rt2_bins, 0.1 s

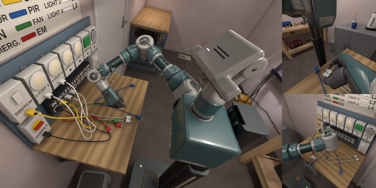R 365 -190 127, -53 -34 -78, -55 84 1, 15, tips 16 26 124, 15 68 125, 6 43 74, -10 40 66, -21 39 60. Base. Camera 253 312 738, 3 -71 -71, -97 -19 15

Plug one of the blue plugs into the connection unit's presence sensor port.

0 119 126 120 127 128 105 218 128 128 128 128 128 128 128 128 128 128 128 128 128 128 128 128 128 128
